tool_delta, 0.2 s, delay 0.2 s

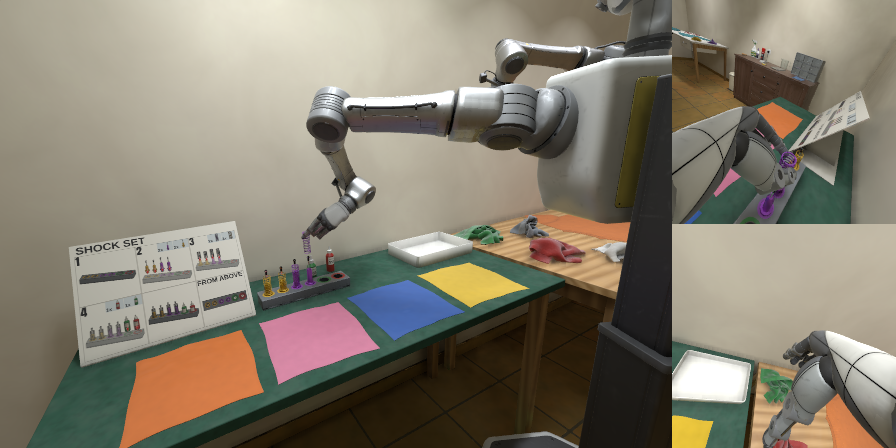R 531 -16 1131, 0 100 0, -6 0 100, 104, tips 9 -10 133, 25 112 135, 7 113 135, -11 113 131. L -109 274 941, -75 64 18, 23 0 97, 9, tips 16 -33 134, 17 -68 135, 7 -49 68, -12 -47 60. Base. Camera 482, -1 25 97, 100 6 0

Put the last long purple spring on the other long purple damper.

R500500500500500500500 L492501505501499501491t501487496i502512496m500500500r500500500
